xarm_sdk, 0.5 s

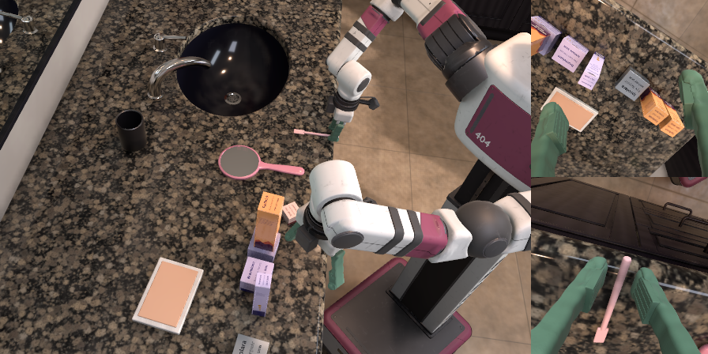R 74 -430 22, 5 -6 -100, 70 71 -1, 24. L 522 -70 326, 0 0 -100, 0 100 0, 100. Camera 902 185 1148, -41 -43 -80, -79 61 7
right.set_servo_cartesian([73.7, -430.5, 22.4, -179.7, 4.3, 135.4])
right.set_gripper_position(207)
left.set_servo_cartesian([522.4, -70.3, 326.1, -179.9, -0.1, -180.0])
left.set_gripper_position(850)

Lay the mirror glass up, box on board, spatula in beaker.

right.set_servo_cartesian([73.2, -429.2, 11.0, -179.7, 4.3, 135.4])
right.set_gripper_position(120)
left.set_servo_cartesian([522.7, -70.3, 326.0, -179.9, -0.1, -179.9])
